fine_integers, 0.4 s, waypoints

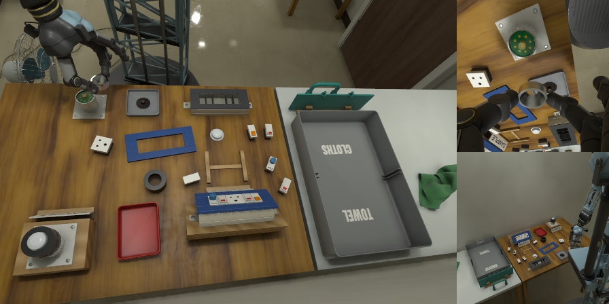R 465 63 133, 4 31 -95, -99 11 0, 39, tips 0 -33 176, 30 94 177, 0 29 178, -30 94 176. Camera 894 406 719, -46 6 -89, -18 97 16
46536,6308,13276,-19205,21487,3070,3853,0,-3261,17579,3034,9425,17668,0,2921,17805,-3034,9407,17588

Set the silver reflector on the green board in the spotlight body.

48015,835,9928,-19401,21425,3024,2410,0,-2323,17355,3034,9415,17675,0,1399,17384,-3034,9413,17582
